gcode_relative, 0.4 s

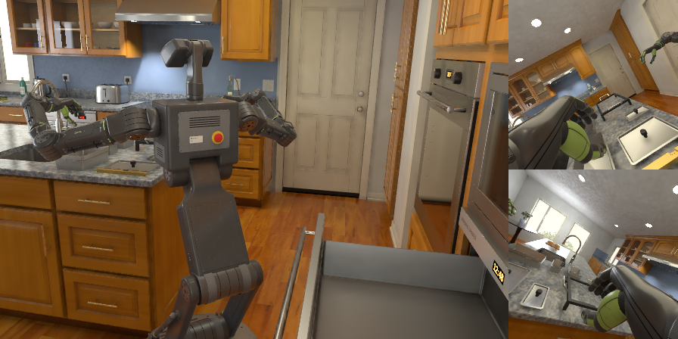R 548 -364 1176, 43 44 -79, 70 39 60, 34, tips 15 22 124, 21 71 126, 4 72 125, -12 72 121, -27 74 109. L 557 334 1179, 25 -56 -79, -55 59 -59, 46, tips 15 -16 125, 21 -79 127, 4 -76 126, -12 -71 120, -27 -75 109. Base. Camera -1457 618 1487, 83 -49 -27, -51 -86 2

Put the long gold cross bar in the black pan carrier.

T2 G91 G1 X0.0 Y0.0 Z0.0 A0.0 B0.0 C0.0 S96.0
T2 M100 (thumb) 0.8 19.0 -2.9
T2 M100 (index) 1.2 -16.7 -2.8
T2 M100 (middle) 1.6 -22.1 -1.2
T2 M100 (ring) 2.3 22.4 -44.2
T2 M100 (little) 5.3 29.2 -44.5
